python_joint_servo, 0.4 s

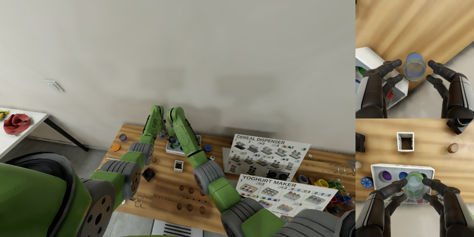R joints -34 16 36 53 131 133 72, 500 86 175, -1 0 -100, -5 100 0, 29, tips 19 -22 146, 18 24 147, -18 23 147, -18 -24 147. L joints 3 32 5 51 146 106 6, 606 227 67, 0 0 -100, 73 68 0, 54, tips 18 35 146, 18 -35 147, -18 -34 146, -18 35 147. Torso joints 816. Base. Camera 111 14 878, 63 10 -77, 16 -99 0
right.servo_j([-0.596, 0.276, 0.628, 0.926, 2.288, 2.318, 1.264])
right.gripper.move(0.029)
right.move_thumb(0.019, -0.022, 0.146)
right.move_index(0.018, 0.024, 0.147)
right.move_middle(-0.018, 0.023, 0.147)
right.move_ring(-0.018, -0.024, 0.147)
left.servo_j([0.056, 0.562, 0.084, 0.892, 2.555, 1.856, 0.105])
left.gripper.move(0.054)
left.move_thumb(0.018, 0.035, 0.146)
left.move_index(0.018, -0.035, 0.147)
left.move_middle(-0.018, -0.034, 0.146)
left.move_ring(-0.018, 0.035, 0.147)
torso.move(0.816)
base.move(0.000, 0.000, 0.000)

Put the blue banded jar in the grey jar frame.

right.servo_j([-0.597, 0.270, 0.629, 0.935, 2.288, 2.313, 1.268])
right.gripper.move(0.015)
right.move_thumb(0.019, -0.012, 0.143)
right.move_index(0.018, 0.006, 0.140)
right.move_middle(-0.018, 0.005, 0.141)
right.move_ring(-0.018, -0.005, 0.141)
left.servo_j([0.056, 0.560, 0.085, 0.894, 2.554, 1.857, 0.104])
left.gripper.move(0.044)
left.move_thumb(0.018, 0.030, 0.146)
left.move_index(0.018, -0.030, 0.147)
left.move_middle(-0.018, -0.029, 0.146)
left.move_ring(-0.018, 0.030, 0.147)
